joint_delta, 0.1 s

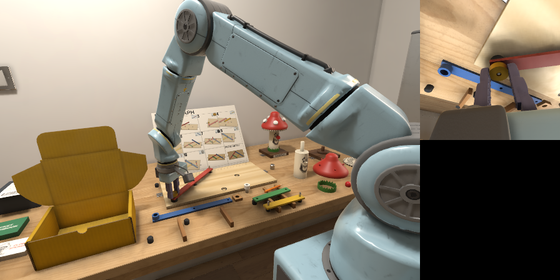R joints 60 51 -2 99 -5 35 -27, 316 -469 44, 0 0 -100, -73 -69 0, 24. Torso joints 511. Base. Camera 377 144 403, -30 -91 -29, -94 33 -5

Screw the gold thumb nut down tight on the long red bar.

R450509426486605519700496
